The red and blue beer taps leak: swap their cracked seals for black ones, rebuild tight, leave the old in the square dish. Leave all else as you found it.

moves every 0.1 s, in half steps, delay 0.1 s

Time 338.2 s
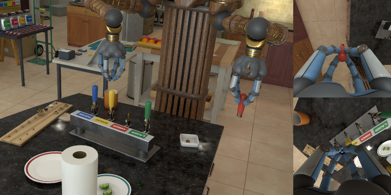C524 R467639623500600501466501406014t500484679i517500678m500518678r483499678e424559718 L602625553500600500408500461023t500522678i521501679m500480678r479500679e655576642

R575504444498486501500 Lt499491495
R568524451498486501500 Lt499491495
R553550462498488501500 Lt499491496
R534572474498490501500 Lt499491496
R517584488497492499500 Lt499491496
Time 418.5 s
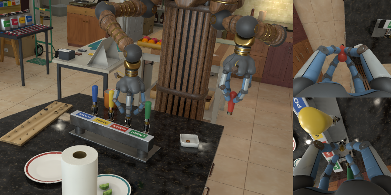C524 R489671605500600500600500496041t500469679i530500679m500530678r469500679e447574699 L591625558500600500406500466023t500522679i521501679m500479678r478500679e653576641

R497420505502488499500 L402498548500518500500t499490494e455508485
R494406506502490499500 L400496549500516500500t499490495e451504484
R483404512500492500500 L400498549500514500500t499491496i491499496m500515492r509500496e444504482
R467414521 L400498549501516502500t499491496e439504482
R447430530 L400498549501516502500t499491495e438504484
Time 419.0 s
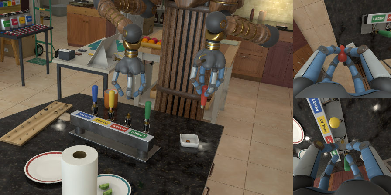C524 R486648607500600500600500505041t500469679i530500679m500530678r469500679e444563702 L564626570500600499402500481023t500522678i521501679m500480678r478500679e644577638

R428454538 L400498549500516500500t499491495e432504484
R414472545502504499500 L400498547500516500500t499491495e426502484
R408486547500506500500 L400498547501516502500t499491495e429498487
R407500549500504500500e445508545 L400502549501516502500t499491495
R407500549500504500500e450512546 L402498548500516500500t499490495i490499495m500516492r510500495
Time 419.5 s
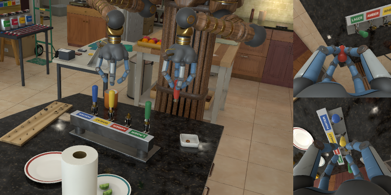C524 R465639617500600499600500503041t500469679i530500679m500530678r469500679e430554714 L536626583500600500400500497022t500522678i521501679m500480678r478500679e628577634

R407500551502506499500 L403500550500516500500t499491495m500515492
R407494549502506499500 L402496548501516502500t499491495e413494497
R407498551500506500500 L402500548501514502500t499491496r509500496e412496501
R407500549500506500500 L402500548498514501500t499490495m500516491r510500495e411500505
R407500549500504500500 L406510547500516500500t499491496i491499496m500515492r509500496e413506509
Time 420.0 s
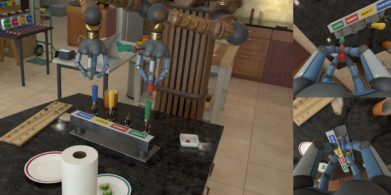C524 R439640630500600499600500498041t500469679i530500679m500530678r469500679e415553730 L509626595500600500401500511023t500522678i521501679m500480678r478500679e607576633

R408496547501504502500 L413524543501514502500t499491495e421510511
R408498548501506502500 L429544535501512502500t499491495
R410498548500506500500 L454560525498508501500t499490494i489500494m500516491r511500494
R412498547500506500500 L475566514t499488494i487500493m500518490r512500494
R412498547503506501500 L490558509t499487493i485500492m500519489r514500493
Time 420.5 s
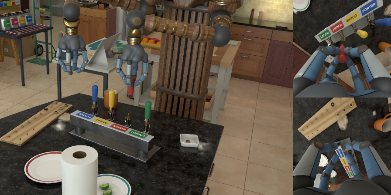C524 R412640643501600499600499493041t500469679i530500679m500530678r469500679e406553746 L489638605501600500402501522022t500522678i521500679m500480678r479500678e589581636

R410498548503506501500 L501540504t499487493e492524502
R412498547500504500500 L504522501t499489494i488501494m500517491r512500494e494508502
R414498547500504500500 L504510501t499490495i490501495m501516492r510500495
R420498545501504502500 Lt499491496i491501496m501514493r509500496
R432498537 Lt499491496
